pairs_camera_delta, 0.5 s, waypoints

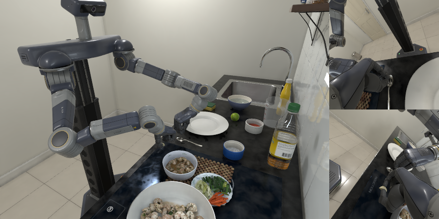R -6 166 868, 3 90 44, 53 -39 75, 1, tips 18 34 107, 19 56 108, 7 45 64, -10 42 57, -21 41 52. L 87 109 955, 3 90 44, 100 -4 3, 0, tips 15 -42 124, 24 -50 125, 6 -50 125, -10 -41 60, -22 -40 55. Camera 1489, -3 -90 -44

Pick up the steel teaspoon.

R: position x=-9 y=-34 z=-71 rotation rx=+0.7 ry=+12.4 rz=+5.2 grip=-1 thumb thumb_x=+0 thumb_y=+4 thumb_z=-2 index index_x=+0 index_y=-3 index_z=-1 middle middle_x=+0 middle_y=+0 middle_z=+0 ring ring_x=+0 ring_y=+0 ring_z=+0 little little_x=+0 little_y=+0 little_z=+0 | L: position x=+0 y=+31 z=+8 thumb thumb_x=+1 thumb_y=-3 thumb_z=-1 index index_x=-1 index_y=+1 index_z=-1 middle middle_x=+0 middle_y=+2 middle_z=-1 ring ring_x=+0 ring_y=+0 ring_z=+0 little little_x=+0 little_y=+0 little_z=+0
